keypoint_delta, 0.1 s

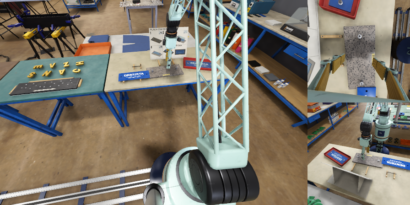R 136 587 892, 1 100 1, 0 1 -100, 116. Base. Camera 1565, 0 82 58, 100 0 0

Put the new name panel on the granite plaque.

R447500486494501498502499498 B500500500
